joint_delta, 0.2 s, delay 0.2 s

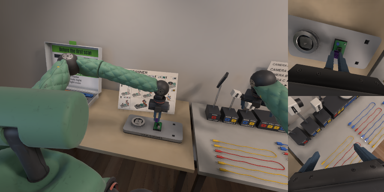R joints 116 85 -90 107 -108 101 -135, 653 -712 254, 32 -35 -88, -53 -84 14, 110. L joints 111 7 -102 99 109 -79 87, 649 -217 90, 0 1 -100, 1 -100 -1, 13. Torso joints 478. Base. Camera -106 -267 679, 85 16 -50, 21 -98 6

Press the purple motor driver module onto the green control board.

R500500500501500500500500 L490488497491489507505495 B500500500
